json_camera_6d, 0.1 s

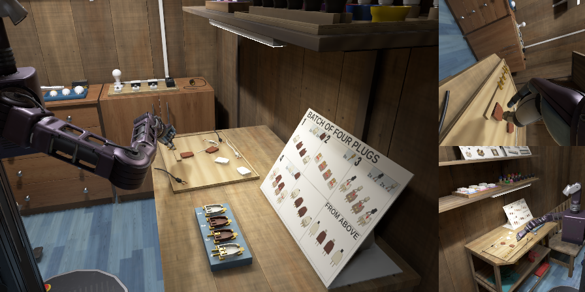R -176 -1 1215, 50 65 57, -22 -54 81, 3, tips 12 28 105, 13 50 106, 6 37 63, -8 34 56, -18 33 50. Base. Camera 587, -2 -91 -42
{"arm": {"position": [-0.176, -0.001, 1.215], "rotation": [-0.836, 0.534, 0.128, -0.222, -0.541, 0.811], "gripper": 0.003, "thumb": [0.012, 0.028, 0.105], "index": [0.013, 0.050, 0.106], "middle": [0.006, 0.037, 0.063], "ring": [-0.008, 0.034, 0.056], "little": [-0.018, 0.033, 0.050]}, "base": [0.000, 0.000, 0.000]}

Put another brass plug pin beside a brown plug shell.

{"arm": {"position": [-0.194, -0.023, 1.267], "rotation": [-0.831, 0.543, 0.123, -0.231, -0.537, 0.811], "gripper": 0.002, "thumb": [0.012, 0.028, 0.105], "index": [0.013, 0.050, 0.105], "middle": [0.006, 0.036, 0.063], "ring": [-0.008, 0.034, 0.055], "little": [-0.017, 0.033, 0.050]}, "base": [0.000, 0.000, 0.000]}
